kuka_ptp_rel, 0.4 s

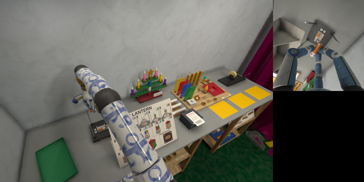R joints -10 61 -2 42 3 85 10, 651 98 228, -14 -1 -99, 99 -3 -14, 10, tips 0 -21 146, 6 5 146, -9 5 146. Torso joints 581. Base. Camera 16 113 858, 68 -34 -65, -45 -89 0

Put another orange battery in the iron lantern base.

PTP_REL {A1 0.38, A2 1.61, A3 0.03, A4 1.48, A5 -0.01, A6 -3.08, A7 -0.46}
GRIP(0.0)
